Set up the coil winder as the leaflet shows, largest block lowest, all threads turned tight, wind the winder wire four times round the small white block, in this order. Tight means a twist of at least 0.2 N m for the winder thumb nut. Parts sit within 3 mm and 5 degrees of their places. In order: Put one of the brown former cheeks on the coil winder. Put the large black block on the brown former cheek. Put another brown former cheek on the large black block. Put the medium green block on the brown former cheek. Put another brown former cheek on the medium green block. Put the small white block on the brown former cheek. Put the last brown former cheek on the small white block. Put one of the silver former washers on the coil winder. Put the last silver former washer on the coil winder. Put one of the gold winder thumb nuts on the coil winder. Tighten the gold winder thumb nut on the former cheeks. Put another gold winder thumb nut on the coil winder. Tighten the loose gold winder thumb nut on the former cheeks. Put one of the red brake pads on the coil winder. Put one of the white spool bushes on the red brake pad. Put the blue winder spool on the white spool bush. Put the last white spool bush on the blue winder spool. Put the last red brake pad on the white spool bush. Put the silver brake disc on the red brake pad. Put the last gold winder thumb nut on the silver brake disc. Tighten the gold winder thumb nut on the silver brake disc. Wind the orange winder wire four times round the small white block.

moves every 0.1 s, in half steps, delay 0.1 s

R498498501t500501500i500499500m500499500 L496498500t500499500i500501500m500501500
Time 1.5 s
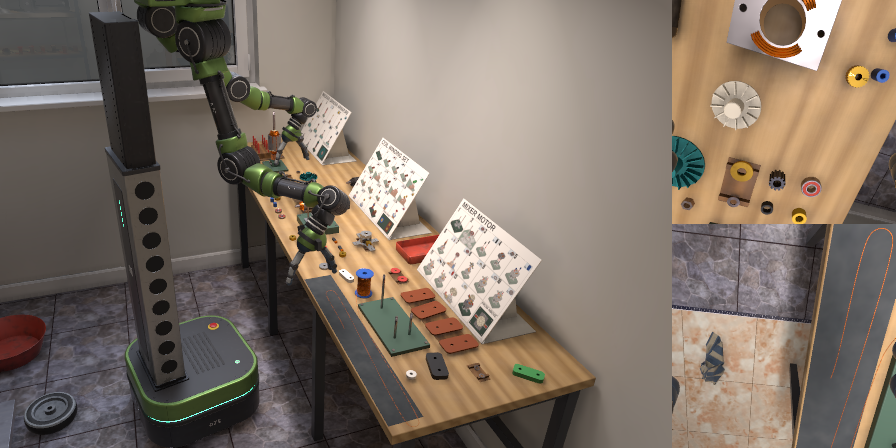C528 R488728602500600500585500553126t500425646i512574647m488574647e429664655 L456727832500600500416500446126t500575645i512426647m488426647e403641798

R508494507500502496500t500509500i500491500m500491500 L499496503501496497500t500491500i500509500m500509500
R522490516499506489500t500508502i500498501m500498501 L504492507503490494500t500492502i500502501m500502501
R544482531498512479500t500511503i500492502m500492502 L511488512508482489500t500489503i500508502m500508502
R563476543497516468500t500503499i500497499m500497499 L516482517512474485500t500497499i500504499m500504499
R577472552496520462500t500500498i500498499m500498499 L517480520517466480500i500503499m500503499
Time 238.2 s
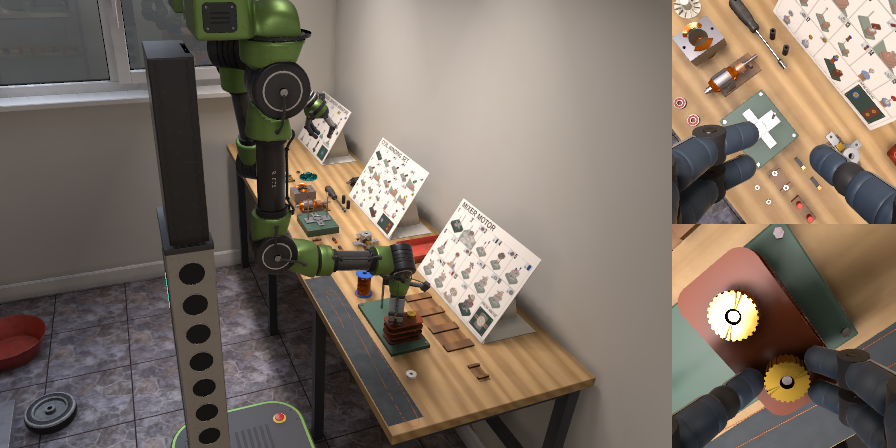C528 R550745577501600499492499400026t500479645i512521647m488522647e469667531 L492668743521591537592495461032t500525645i512476647m488476647e442665658

R500500496501342502500t500499501i500501500
R498500496499342503500
R496500497499370503500i500499500m500499500
R496500497500418504500t500506498i500494499m500494499
R498502496499490503500t500504500i500497500m500496500
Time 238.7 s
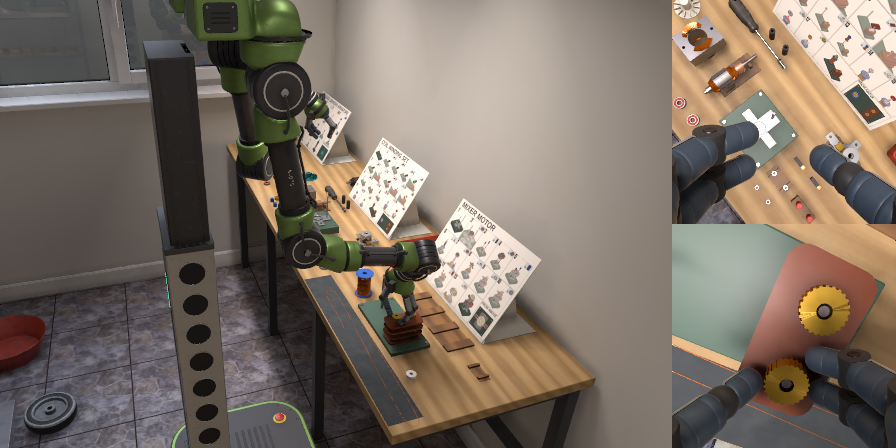C528 R550745577501600501581499442027t500478646i512521647m488522647e485667537 L492668743521591537592495461032t500525645i512476647m488476647e442665658

R501502497499562503500t500507498i500496499m500495499
R501502497500616500500t500510496i500493497m500492497
R501502497500644500500t500509496i500494498
R501502497502656499500t500510496i500494498m500491497
R501500497502658499500t500510497i500494498
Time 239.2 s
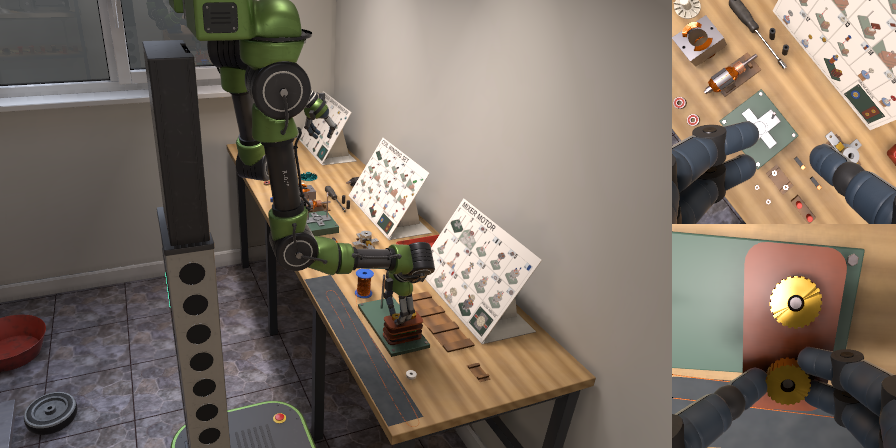C528 R550745577500600499541499409018t500482644i512517645m488518646e480667535 L492668743521591537592495461032t500525645i512476647m488476647e442665658

R501500497502654499500i500493498m500491497
R500500496502644499500
R501500497503628496500t500508498i500495499m500493498
R499500498503588496500t500503499i500498499m500498499
R499500498503540496500t500499500i500501500m500501500
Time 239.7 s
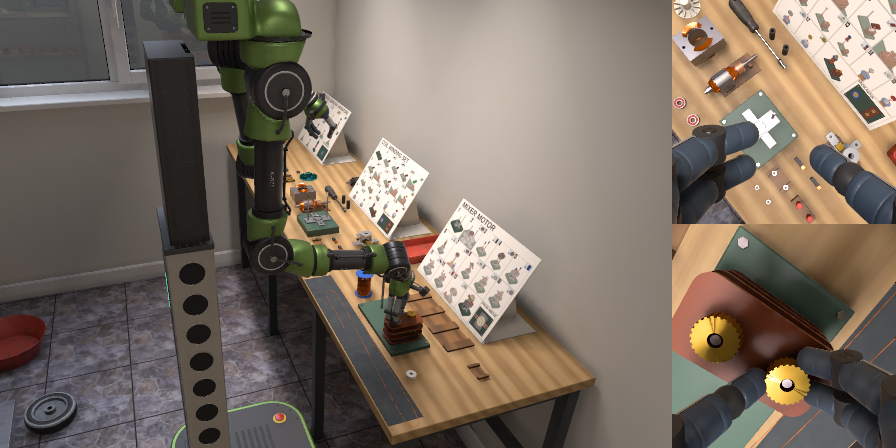C528 R551745577499600499445499416018t500482645i512517646m488518646e466667530 L492668743521591537592495461032t500525645i512476647m488476647e442665658

R497502499501476497500t500498500i500502500m500502500
R496502497500426500500
R497502499500388500500
R499502498500364500500
R501502497502350499500t500500499
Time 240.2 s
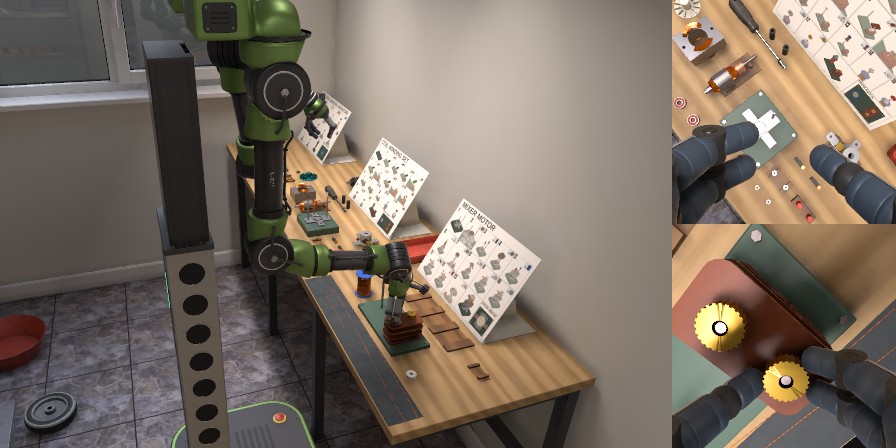C528 R550745577500600499472499404023t500480645i512520646m488520646e466667530 L492668743521591537592495461032t500525645i512476647m488476647e442665658

R501500497503344501500
R500500496501342502500
R498500496501342502500
R498500496500370504500t500498501i500501500
R498500496500418504500t500507498i500494498m500493498
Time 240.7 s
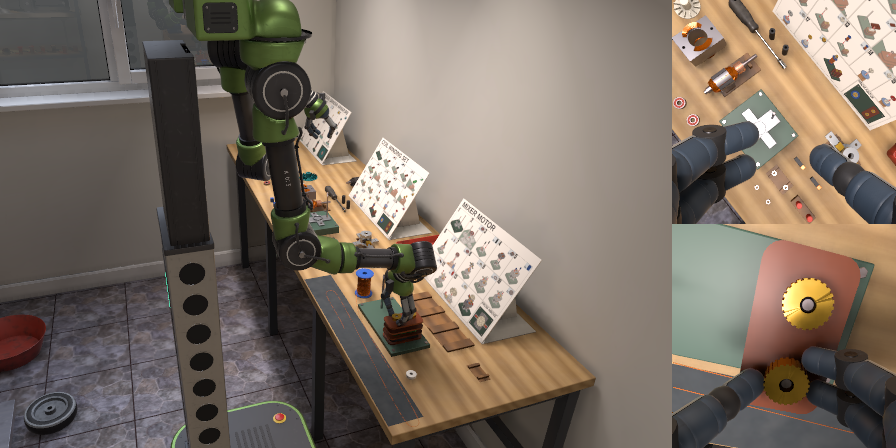C528 R550745577502600500571499430024t500479644i512519646m488521646e482667536 L492668743521591537592495461032t500525645i512476647m488476647e442665658

R498502496499490503500t500515494i500488496m500487495
R501502497498564501500t500521491i500484494m500483494
R501502497500616500500t500518492i500487495
R501500497500644500500t500517493i500488496
R501500497502656499500
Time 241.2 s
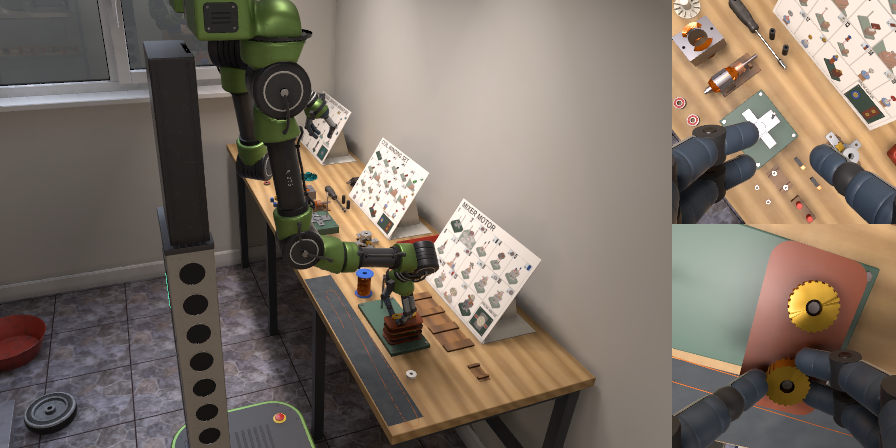C528 R550745577501600499560499420017t500483643i512515645m488518645e484667536 L492668743521591537592495461032t500525645i512476647m488476647e442665658

R501500497502660499500t500516494m500486495
R500500496502656499500t500515494i500489496
R498502496502644499500
R499500498504628498500t500511496i500492498m500490497
R499500498505588497500t500504499i500497499m500497499
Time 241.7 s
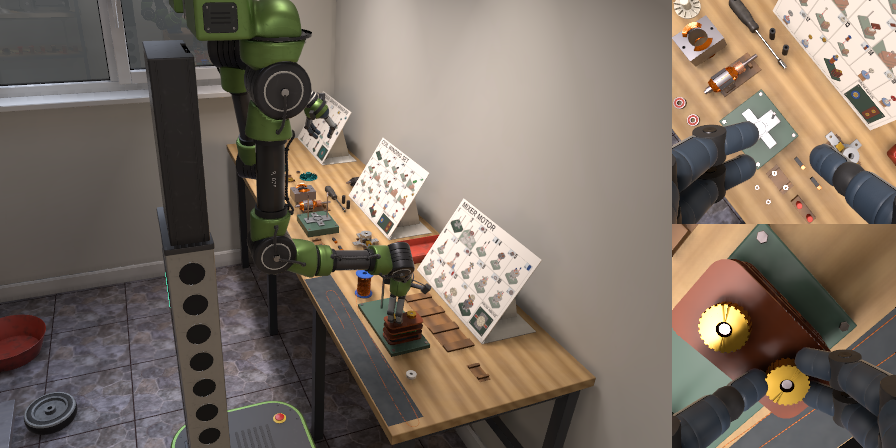C528 R551745577499600498460498408017t500482643i512515645m488517645e468667531 L492668743521591537592495461032t500525645i512476647m488476647e442665658

R499500498503540496500t500499500i500501500m500501500
R497502499502478499500
R497502499500428500500
R497502499500388500500
R499502498502364499500
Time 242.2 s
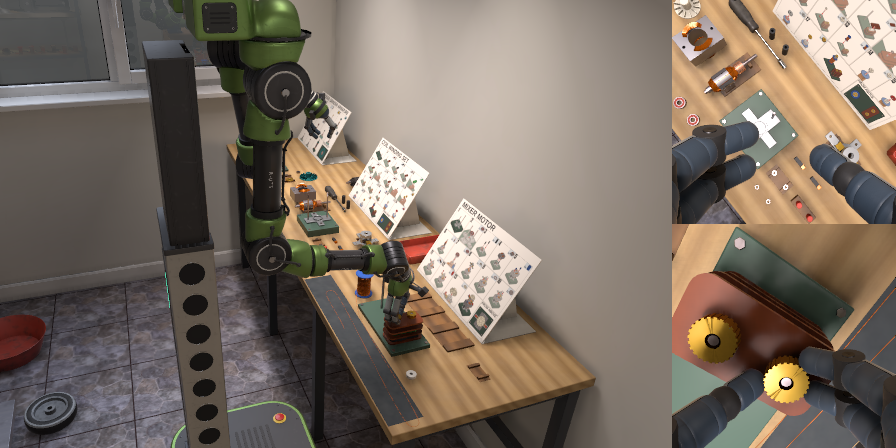C528 R550745577500600499455499411021t500480644i512518645m488519646e465667530 L492668743521591537592495461032t500525645i512476647m488476647e443665658

R499502498502350499500
R499502498503346501500t500502499
R499500498503344501500i500497499
R500500496501342502500t500502499
R499500498499370503500t500504500i500496499m500496499
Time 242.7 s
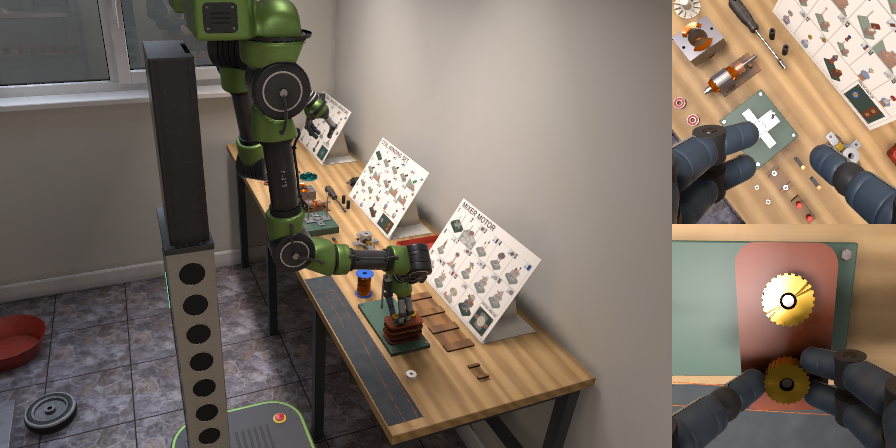C528 R550745577501600500554499416021t500481643i512518645m488519646e479667534 L492668743521591537592495461032t500525645i512476647m488476647e442665658

R499500498499418503500t500512496i500490497m500489496
R499500498499490503500t500519492i500485495m500484494
R501500497501562502500i500486495m500484494
R501500497500616500500t500517493m500483494
R501500497500646500500t500516494i500488496m500484495
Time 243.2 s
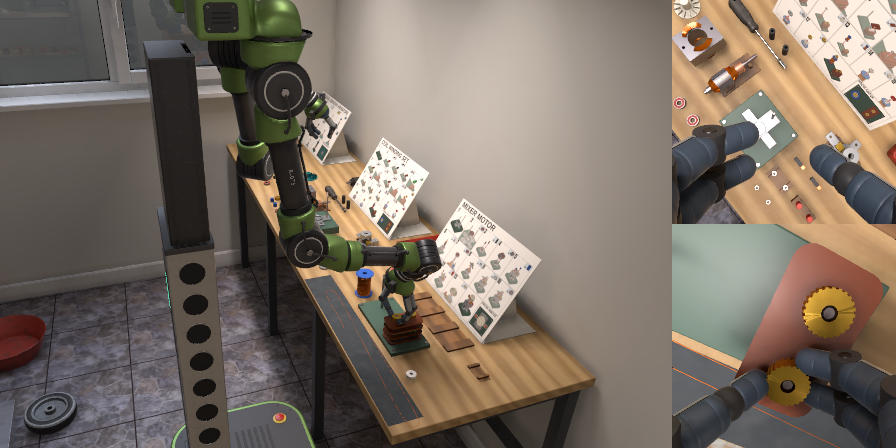C528 R550745577500600500574500433017t500483643i512516645m488518645e486666537 L492668743521591537592495461032t500525645i512476647m488476647e442665658

R501500497500656500500m500485495
R501500497503660501500t500515494i500489496
R501502497504654498500t500514494m500486495
R500502496504644498500t500513495i500490497m500487495
R499500498503628496500i500491497
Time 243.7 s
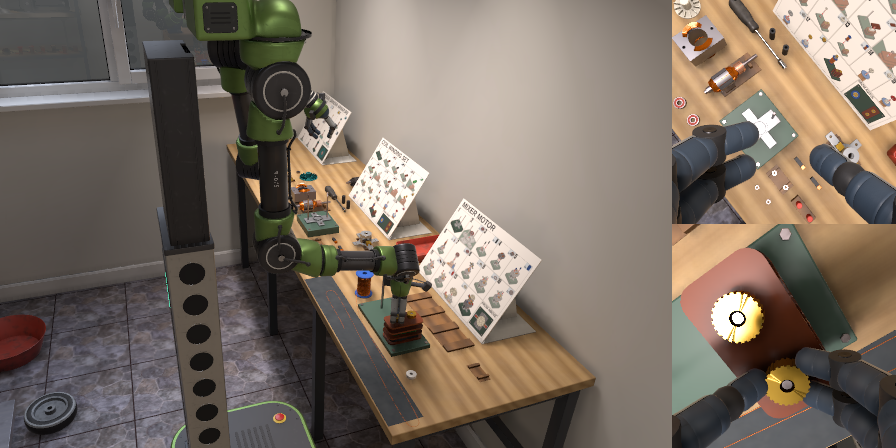C528 R551745577499600498478498402017t500482643i512515645m488517646e471667532 L492668743521591537592495461032t500525645i512476647m488476647e442665658

R499500498503590496500
R500500500503550496500t500513495i500492497m500488496
hold
Rt500512496
Rt500511496m500488496
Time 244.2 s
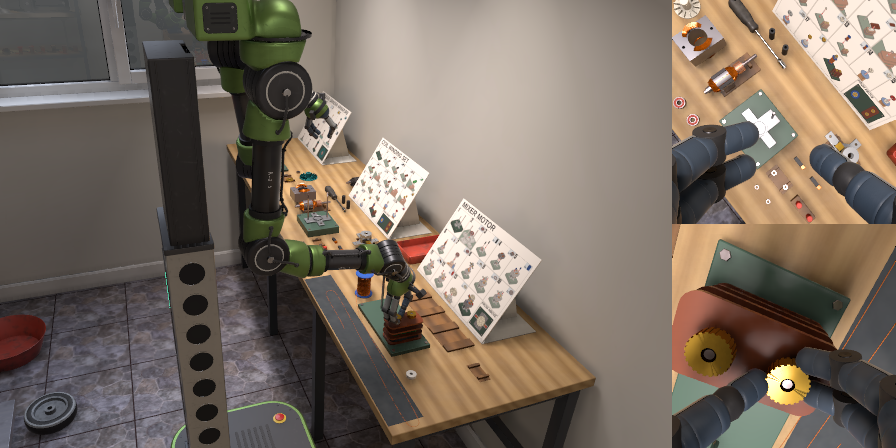C528 R551745577500600500435500424017t500482643i512516645m488518646e463667529 L492668743521591537592495461032t500525645i512476647m488476647e443665658

R499500498502502499500
Ri500492497
hold
R500502496500500500500
hold
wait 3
